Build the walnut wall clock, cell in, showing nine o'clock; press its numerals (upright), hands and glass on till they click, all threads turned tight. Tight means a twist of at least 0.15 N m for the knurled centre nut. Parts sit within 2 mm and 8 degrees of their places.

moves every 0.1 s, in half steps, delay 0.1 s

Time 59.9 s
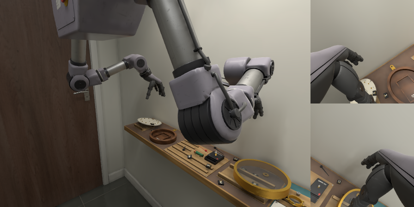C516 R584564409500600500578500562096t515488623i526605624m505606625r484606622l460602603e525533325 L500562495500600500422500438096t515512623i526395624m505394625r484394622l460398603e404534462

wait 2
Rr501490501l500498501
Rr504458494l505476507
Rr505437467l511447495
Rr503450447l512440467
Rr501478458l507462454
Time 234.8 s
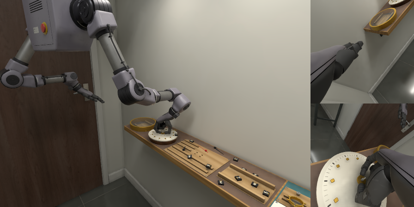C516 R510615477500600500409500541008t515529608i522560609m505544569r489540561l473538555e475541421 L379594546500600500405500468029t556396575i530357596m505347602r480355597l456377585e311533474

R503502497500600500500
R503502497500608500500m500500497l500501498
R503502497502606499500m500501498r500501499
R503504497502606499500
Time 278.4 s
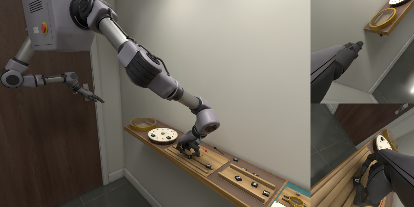C516 R540617426522597513425508566016t516525608i523568610m505543574r489540566l473537559e490517390 L379594546500600500405500468029t556396575i530357596m505347602r480355597l456377585e311534474

R500510500
R499508498
R500504500
hold
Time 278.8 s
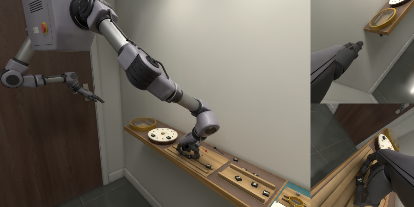C516 R540619426522597513425508566016t516525608i523568610m505543574r489540566l473537559e490518391 L379594546500600500405500468029t556396575i530357596m505347602r480355597l456377585e311534474

R500502500
hold
Rt500499500i500499500
Rt500503500i500495500
hold
Rt500504500i500495500
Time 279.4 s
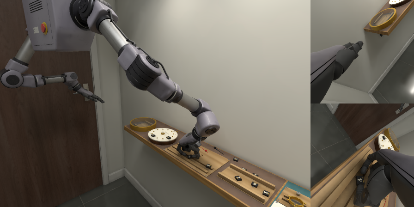C516 R540619426522597513425508566012t516526608i522564610m505543574r489540566l473537559e490519391 L379594546500600500405500468029t556396575i530357596m505347602r480355597l456377585e311534474

Ri500495500
Rt500502500i500495500
Rt500498500i500499500
Rt500502499i500498498m500500499r500500499l500500499
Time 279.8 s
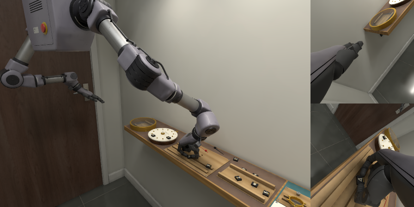C516 R540619426522597513425508566010t516527609i522561610m505543574r489540566l473537559e490519391 L379594546500600500405500468029t556396575i530357596m505347602r480355597l456377585e311534474

Rt500505498i499495497m500500497r500500497l500500497
Rt501507497i500494497
Rm500500497r500500497l500500497
Rt501506498i500495498m500500497r500500497l500500498
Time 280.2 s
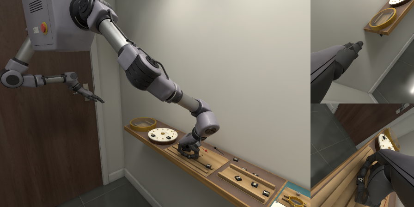C516 R540619426522597513425508566008t516529608i522560609m505543571r489540563l473537557e490519391 L379594546500600500405500468029t556396575i530357596m505347602r480355597l456377585e311534474

Rt500503499i500497499m500500497l500500498
Rm500500497r500500497l500501498
Rm500500497r500501498
Rm500501498
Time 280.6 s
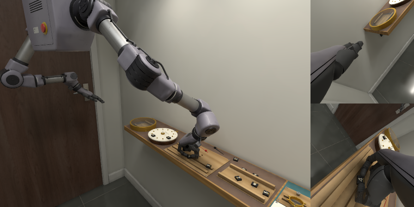C516 R540619426522597513425508566008t516529608i522560609m505543568r489540559l473538554e490519391 L379594546500600500405500468029t556396575i530357596m505347602r480355597l456377585e311534474

R500490500
R500478500
R492462509
R478452524
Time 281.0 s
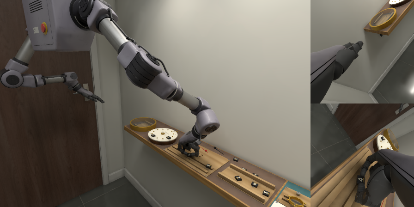C516 R540616426522597513425508566008t516529608i522560609m505544566r488541559l473538554e491516389 L379594546500600500405500468029t556396575i530357596m505347602r480355597l456377585e311534474

R450460552
R426474577i500496499r500501500l500501500
R424490577503518503500i500497499
R439496564508538504500
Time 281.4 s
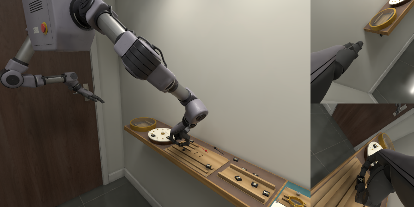C516 R527609440522597512428508569008t516529608i522560610m505544566r488542559l473539554e488509380 L379594546500600500405500468029t556396575i530357596m505347602r480355597l456377585e311534474

R464498539511558507500t501504499i500496498l500500499
R478500524511574509500t501505499i500495498m500500499r500500499
R488502514511580509500t501506498m500500498r500501498l500501498
R489502512513580508500t501507498i500494497m500501497
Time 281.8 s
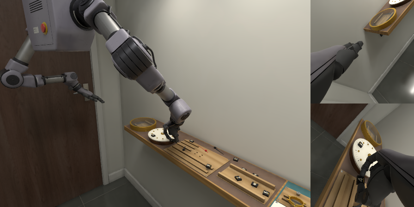C516 R521609446522597508468500595008t516529608i522559610m505544565r488542558l472539552e481508374 L379594546500600500405500468029t556396575i530357596m505347602r480355597l456377585e311534474

R490500509513576506500t501508497i500493496
R490500509512570504500r500500499
R492500509510566505500t501509497i500492496l500500499
R494502508510564505500
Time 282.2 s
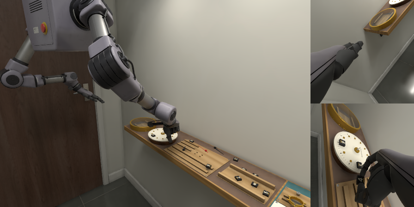C516 R519609448520598505519491598008t516529608i522559610m505545563r488543556l472540551e464516372 L379594546500600500405500468029t556396575i530357596m505347602r480355597l456377585e311534474

R494502508509566503500
R492504507509564503500
R492504509509566503500
R494504508509566503500
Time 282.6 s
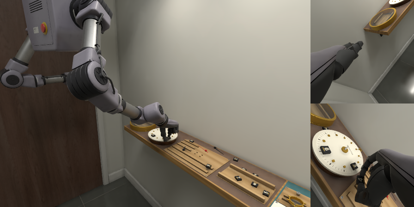C516 R517609450518598503561487578008t516529608i522559610m505545563r488543556l472540551e448525376 L379594546500600500405500468029t556396575i530357596m505347602r480355597l456377585e311534474

R495502510512572504500
R492500509514580504500
R493500511514582504500
R493500511512584504500
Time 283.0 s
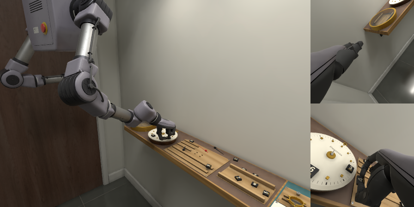C516 R516609451516599502590484540008t516529608i522559610m505545563r488543556l472540551e440531383 L379594546500600500405500468029t556396575i530357596m505347602r480355597l456377585e311534474

R493500511512584504500
R491500511512582504500
R490502509512582504500
R490502509511584503500
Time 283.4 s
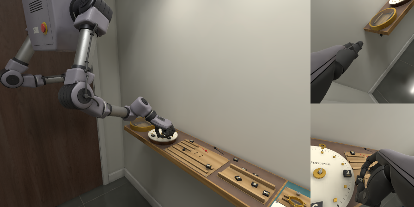C516 R514609454514599503595487473008t516529608i522559610m505545563r488543556l472540551e429542402 L379594546500600500405500468029t556396575i530357596m505347602r480355597l456377585e311534474

R491502511511582503500
R491504511512582504500
R489504512512582504500
R489504512509582503500
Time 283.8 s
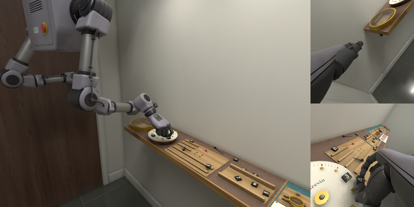C516 R512609456514599504564494424008t516529608i522559610m505545563r488543556l472540551e431547418 L379594546500600500405500468029t556396575i530357596m505347602r480355597l456377585e311534474

R488504514508574504500
R489506512508562504500
R490510509505544503500
R492514509503528501500t500507498i499493497
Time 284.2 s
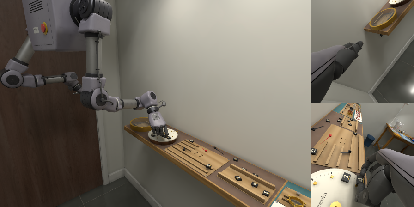C516 R509610458515599503527499404008t516529608i522559610m505545563r488543556l472540551e435549427 L379594546500600500405500468029t556396575i530357596m505347602r480355597l456377585e311533474

hold
Rt501504499i500495498l500500501
Rm500499501r500500501
R500500500m500499502r500500502l500499502
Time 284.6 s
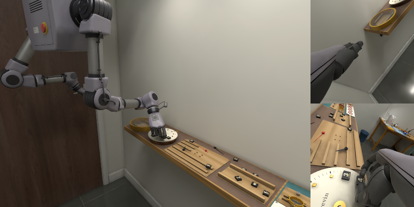C516 R509612459514599502519500402008t516529609i522559610m505545563r488543556l472540551e437549430 L379594546500600500405500468029t556396575i530357596m505347602r480355597l456377585e311534474

hold
R500502500501504497500
R502504499503506495500
R502504499503506495500
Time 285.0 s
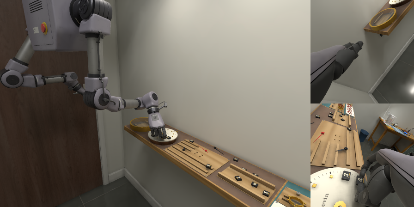C516 R509612459516599503518500402008t516529609i522559610m505544565r488543558l473539553e437549430 L379594546500600500405500468029t556396575i530357596m505347602r480355597l456377585e311534474

R502504499503506495500
R502506499
R500506500
R500506500
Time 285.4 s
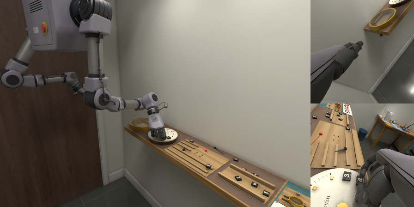C516 R509613459518598504514501401008t516529609i522559610m505544565r488543558l473539553e437549430 L379594546500600500405500468029t556396575i530357596m505347602r480355597l456377585e311534474

R500506500
R500508500
R500506500
R500504500
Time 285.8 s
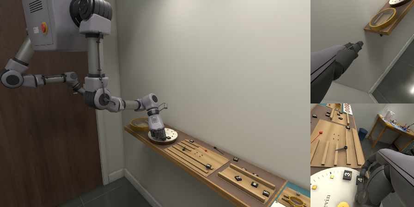C516 R509615459518598504515501401008t516529609i522559610m505544565r488543558l473539553e437549430 L379594546500600500405500468029t556396575i530357596m505347602r480355597l456377585e311534474

Rt500505498m500500501r500499501
hold
Rt500506498m500500499r500500499
Rt501504498i500496498m500500499r500500499
Rt501501500i500499500
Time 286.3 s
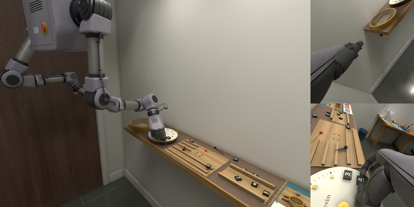C516 R509615459518598504515501401008t515529609i522559610m505544566r488542558l473539553e437549430 L379594546500600500405500468029t556396575i530357596m505347602r480355597l456377585e311534474

Rt500499500i500501500m500500501r500500501
Rt500499500
Rt500499500i500501500
Rt500499500i500501500
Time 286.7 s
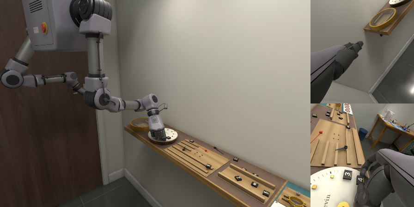C516 R509615459518598504515501401010t516527609i522561610m505544566r488542559l473539553e437549430 L379594546500600500405500468029t556396575i530357596m505347602r480355597l456377585e311534474

Rt500496500i500504500
Rt500495500i501507500m500499503r500499502l500499502
Rt500498500m500499505r500499505l500499504
Rt500501500i500503500m500500506r500499505l500499505
